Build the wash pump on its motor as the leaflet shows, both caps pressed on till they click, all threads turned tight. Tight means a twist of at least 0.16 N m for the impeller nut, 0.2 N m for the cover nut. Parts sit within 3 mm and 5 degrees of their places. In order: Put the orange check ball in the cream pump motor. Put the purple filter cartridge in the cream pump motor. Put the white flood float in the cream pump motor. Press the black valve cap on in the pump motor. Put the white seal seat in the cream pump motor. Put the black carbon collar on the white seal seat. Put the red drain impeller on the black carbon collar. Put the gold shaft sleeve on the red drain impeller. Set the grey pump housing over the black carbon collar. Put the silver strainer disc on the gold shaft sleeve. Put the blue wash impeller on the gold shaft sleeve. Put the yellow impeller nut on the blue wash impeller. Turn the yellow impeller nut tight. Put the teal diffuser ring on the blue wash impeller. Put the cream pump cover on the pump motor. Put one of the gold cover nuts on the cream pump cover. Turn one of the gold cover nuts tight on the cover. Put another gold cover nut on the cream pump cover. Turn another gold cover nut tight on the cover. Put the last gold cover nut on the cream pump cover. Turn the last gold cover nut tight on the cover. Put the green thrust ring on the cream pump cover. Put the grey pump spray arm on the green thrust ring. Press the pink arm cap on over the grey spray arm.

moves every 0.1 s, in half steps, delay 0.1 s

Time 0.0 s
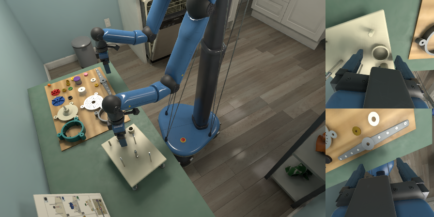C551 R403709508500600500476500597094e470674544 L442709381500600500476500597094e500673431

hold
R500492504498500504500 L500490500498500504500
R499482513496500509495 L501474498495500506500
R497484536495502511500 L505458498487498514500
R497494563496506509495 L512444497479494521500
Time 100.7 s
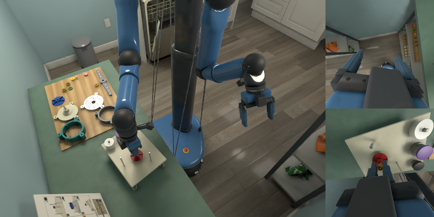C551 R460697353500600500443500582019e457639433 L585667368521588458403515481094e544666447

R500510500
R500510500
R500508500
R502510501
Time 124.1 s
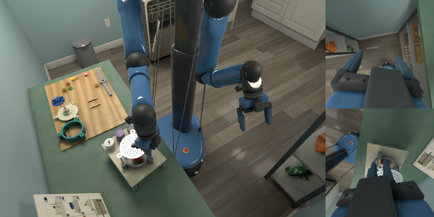C551 R478685348500600500453500412021e466637426 L585674368521588458403515481094e544674447

hold
hold
R500506500
R500512500500498500500
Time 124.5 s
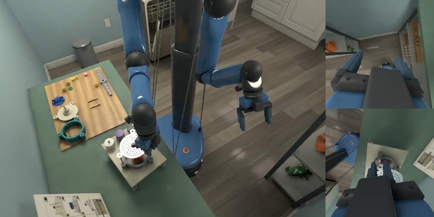C551 R478686348500600500453500412021e466637426 L585674368521588458403515481094e544674447

R500514500
R499510502
R499506502
hold
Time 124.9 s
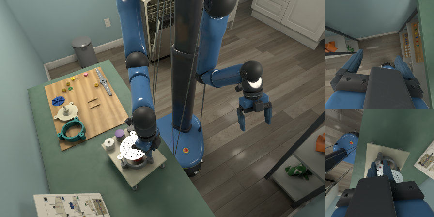C551 R478688348500600500454500411021e466637427 L585674368521588458403515481094e544674447

hold
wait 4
R500500500501500503500
R500502500
R500502500501500503500
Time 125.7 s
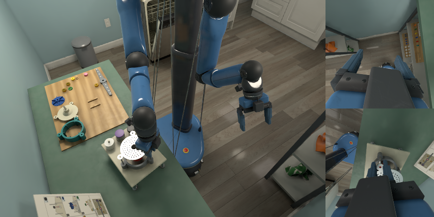C551 R478688348499600501454500411021e466637426 L585674368521588458403515481094e544674447

R499504502501502503500
R500504500
R500508500
R500508500
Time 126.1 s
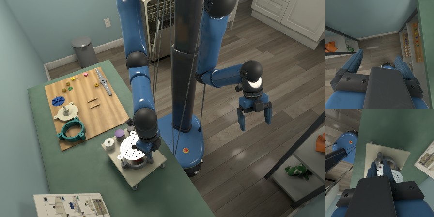C551 R478690348498600501453500412021e466636426 L585674368521588458403515481094e544674447

R499510502
R499510502
R499510502
R500508500
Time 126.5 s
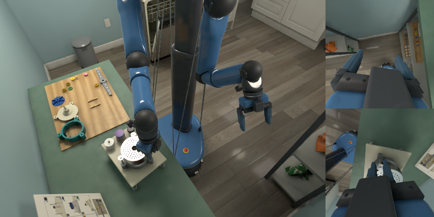C551 R478692348498600501453500412021e466637426 L585674368521588458403515481094e544674447

R500508500
R500508500
R500510500
R500510500
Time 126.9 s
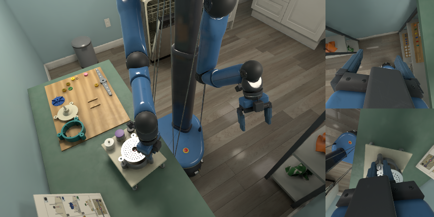C551 R478694348498600501453500412021e466637426 L585674368521588458403515481094e544674447

R500508500
R500508500
R499508502
R499510502
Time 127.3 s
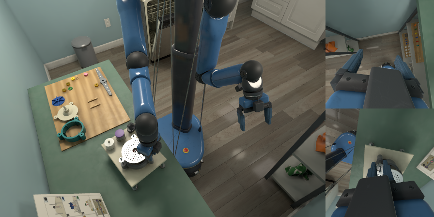C551 R478696348498600501453500412021e466637426 L585674368521588458403515481094e544674447

R500510500
R500508500
R500508500
R499510502
